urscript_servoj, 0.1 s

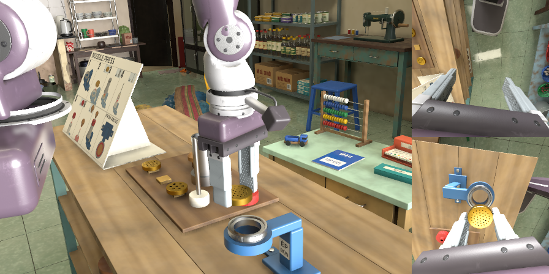R joints 103 19 28 119 4 14 -139, -1 -473 1001, 2 0 -100, -54 84 -1, 48. L joints -38 22 -12 114 0 55 38, 347 -40 1193, 0 0 -100, 0 100 0, 94. Torso joints 823. Base. Camera -552 -321 1287, 92 -19 -33, -22 -97 -6
servoj([1.7966, 0.3254, 0.4944, 2.0769, 0.0656, 0.2484, -2.4260]) # right
rq_move(125) # right
servoj([-0.6666, 0.3892, -0.2024, 1.9909, 0.0016, 0.9643, 0.6656]) # left
rq_move(0) # left
set_torso([0.823])
set_base([0.000, 0.000, 0.0000])

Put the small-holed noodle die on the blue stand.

servoj([1.8608, 0.3435, 0.4730, 2.0376, 0.0207, 0.2854, -2.4553]) # right
rq_move(152) # right
servoj([-0.6666, 0.3894, -0.2021, 1.9914, 0.0005, 0.9627, 0.6662]) # left
set_base([0.000, 0.000, -0.0001])
